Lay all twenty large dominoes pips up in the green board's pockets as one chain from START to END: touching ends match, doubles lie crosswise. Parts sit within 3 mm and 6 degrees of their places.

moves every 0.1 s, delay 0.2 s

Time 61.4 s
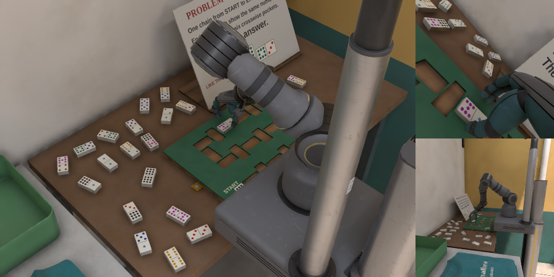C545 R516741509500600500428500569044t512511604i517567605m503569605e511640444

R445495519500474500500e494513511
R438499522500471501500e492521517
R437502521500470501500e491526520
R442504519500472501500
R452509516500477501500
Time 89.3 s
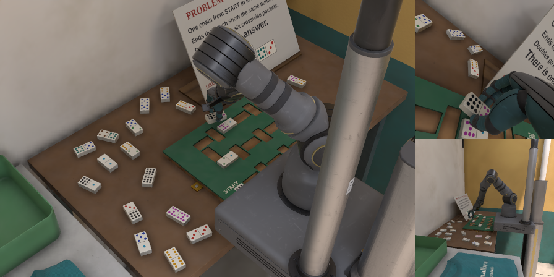C545 R517739508501600500455501589022t512523604i517557605m503558605e511638436

R564500501500485501500t503516495m500495498e512515552
R552503500500490500500
R541507500500493500500
R528511500
R518513500499498500500
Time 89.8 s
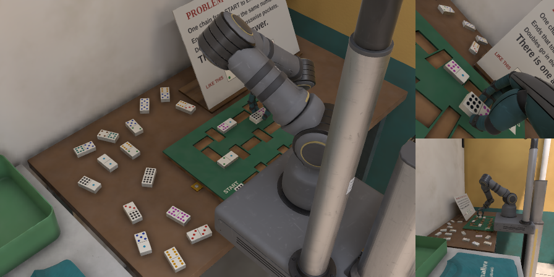C545 R545739509500600501432500574022t513523604i517557605m503558605e516644458

R508514500
R503514500
hold
Rt501516496
hold
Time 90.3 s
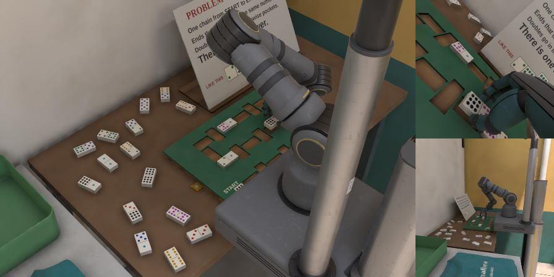C545 R551745509500600500430500572022t513523604i517557605m503558605e518648465

R500500500
hold
hold
R500501501
R499502501
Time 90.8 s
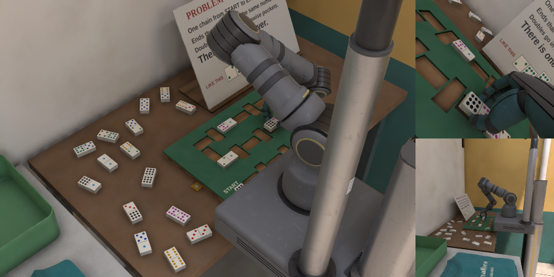C545 R551745508500600500430500572022t513523604i517557605m503558605e518648465

R499504501
R500505501
R500506500
R500505500
Rt500516495
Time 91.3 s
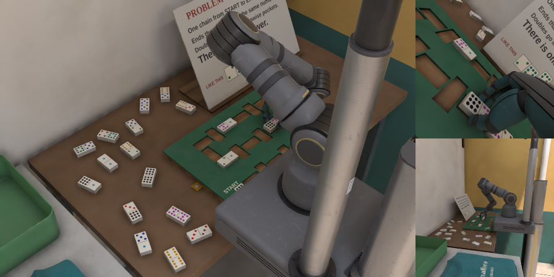C545 R551747509500600500430500572022t513523604i517557605m503558605e518650466

hold
hold
Rt500515495m500496499
Rt500508498i500495499m500498500
R500499501500499500500t501500500i500501500m501500500
Rt500499500m500501500
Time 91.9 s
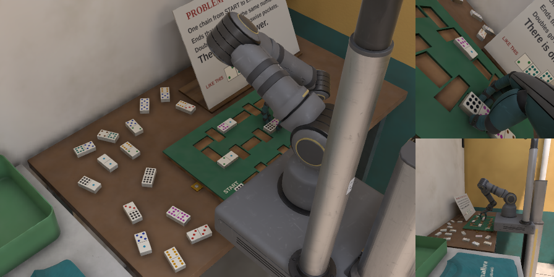C545 R551748509500600500430500572022t513522604i517557605m503558605e518650466

Rt500498500i500502500m500502500
R500498500t500498500i500502500m500503500
R500497500t500497500i500503500m500504500
R500492500t500491500i500509500m500509500
R499487500t500486500i500514500m500513500e498493492
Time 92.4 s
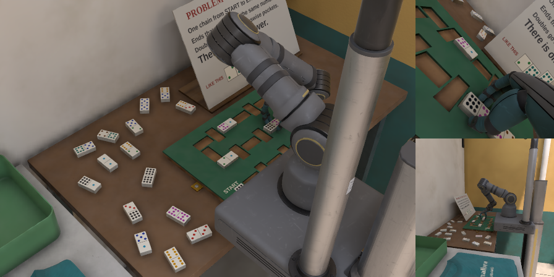C545 R551747509500600500430500571028t513519604i517560605m503560605e518650466

R491480501t500483500i500517500m500517500e495487483
R481477501t500484500i500514500m500515500e492482474
R466481502500501500500i500509500m500509500e488481466
R454489501500502500500e486484462
R441496502500503500500e485488458
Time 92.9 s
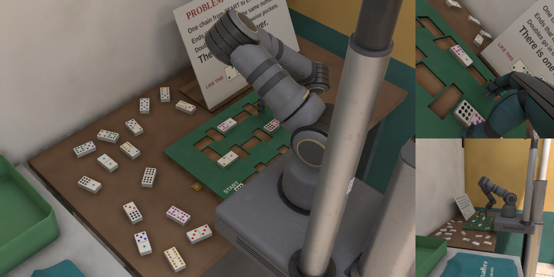C545 R547740509500600500430500571067t513500605i517579606m503580605e516644458

R433499502500503500500e486491457
R428499502500503500500e489493459
R426499502500503500500e491495464
R426499502501503501500e494498470
R426500502501503501500e495500476
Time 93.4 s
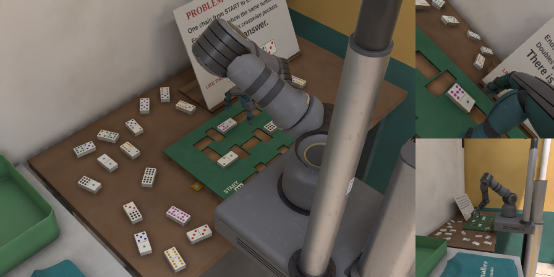C545 R520739509501600500433501574073t513497605i517582605m503582605e510640440

R427500502500504501500e495503482
R427500502500504500500
R427500502500503500500
R427500502501503500500
R432500502e493511504
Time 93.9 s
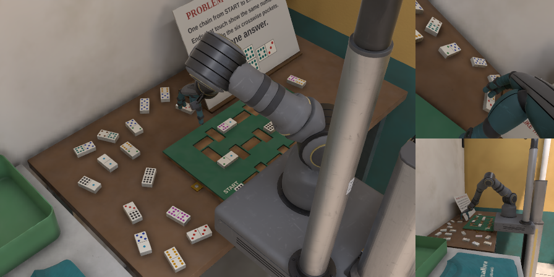C545 R487739510500600499437501578073t513497605i517582605m503582605e508641433

R438502502501503501500e489518503
R449508502
R459514502500502501500
R472517501
R483516501
